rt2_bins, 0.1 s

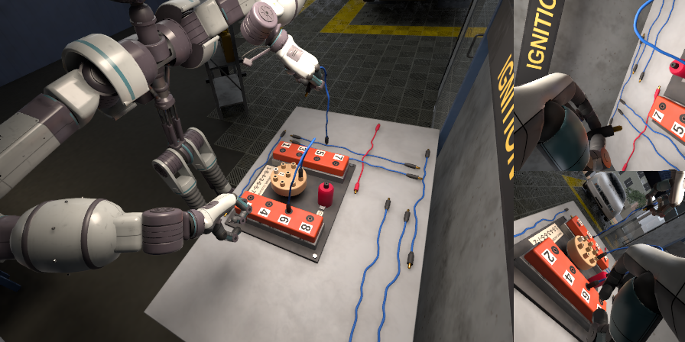R 497 -303 190, 40 22 -89, -3 97 23, 6, tips 24 39 133, 26 77 135, 8 54 93. L 519 163 383, 13 54 -83, -95 29 5, 0, tips 26 -44 132, 27 -72 135, 9 -56 78. Base. Camera 800 -596 807, -43 57 -70, 87 48 -14

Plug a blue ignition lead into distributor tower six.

0 128 128 128 128 128 128 243 128 128 128 128 128 128 128 128 128 128 114 122 132 129 115 255 128 128 128 128 128 128 128 128 128 128 128 128
